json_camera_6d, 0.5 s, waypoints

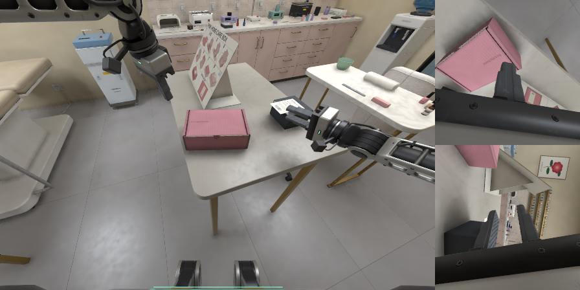R 244 -106 501, -63 -50 60, -30 -56 -78, 30. L -145 -145 435, 14 54 83, -70 -54 47, 0. Base. Head 0 49. Camera 433, 0 -66 -75
{"right": {"position": [0.244, -0.106, 0.501], "rotation": [-0.718, 0.666, -0.202, -0.298, -0.556, -0.776], "gripper": 0.030}, "left": {"position": [-0.145, -0.145, 0.435], "rotation": [-0.698, 0.647, -0.307, -0.702, -0.537, 0.467], "gripper": 0.000}, "base": [0.000, 0.000, 0.000], "head": [0.001, 0.850]}

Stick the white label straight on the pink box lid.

{"right": {"position": [0.265, -0.096, 0.531], "rotation": [-0.918, 0.335, -0.212, -0.078, -0.677, -0.732], "gripper": 0.030}, "left": {"position": [-0.145, -0.145, 0.436], "rotation": [-0.698, 0.647, -0.307, -0.703, -0.537, 0.467], "gripper": 0.000}, "base": [0.000, 0.000, 0.000], "head": [0.001, 0.849]}
